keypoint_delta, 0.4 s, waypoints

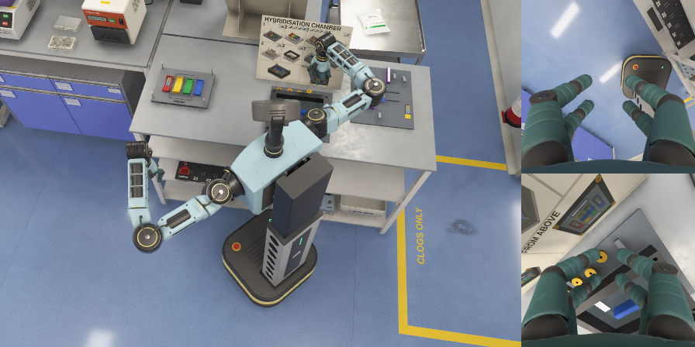R 309 1549 1366, 0 100 0, 65 0 -76, 18, tips 19 -17 131, 19 17 131, -19 17 131, -19 -17 131. L -386 1498 788, 0 100 0, 77 0 64, 38, tips 19 27 131, 19 -27 131, -19 -27 131, -19 27 131. Base. Camera 1660, 2 88 48, 100 -3 0

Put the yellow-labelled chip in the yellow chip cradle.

R499500499504500499498500505t500501500i500500500m500500500r500501500 L500500500496500497503501503t500499499i500499500m500499500r500500500 B481479389
